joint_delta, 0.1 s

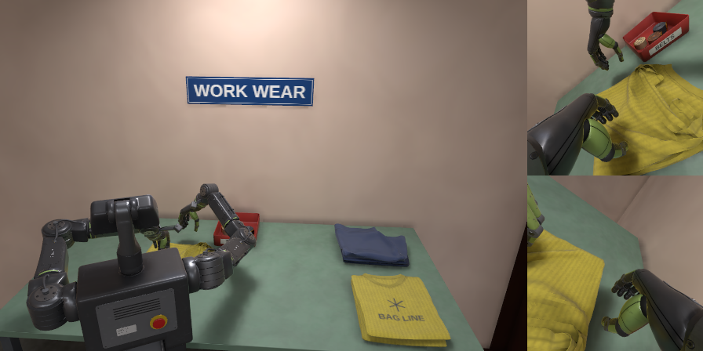R joints 68 40 -39 70 77 -83 -27, 607 -272 113, 0 0 -100, 69 72 0, 48, tips 15 15 125, 21 78 125, 4 78 126, -13 79 122, -27 81 109. L joints 99 3 -91 100 62 -79 80, 435 -132 112, 1 0 -100, -93 37 0, 48, tips 15 -15 124, 21 -78 125, 4 -79 125, -13 -79 122, -27 -81 109. Torso joints 332. Base. Camera -946 -7 994, 86 -35 -37, -37 -93 0

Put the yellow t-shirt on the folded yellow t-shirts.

R506488497481496505488501t500499500i500500501m500500500r500500500l500500500 L501493496485495466546500t500501500i500500500m500500500r500500500l500500501 B500500500
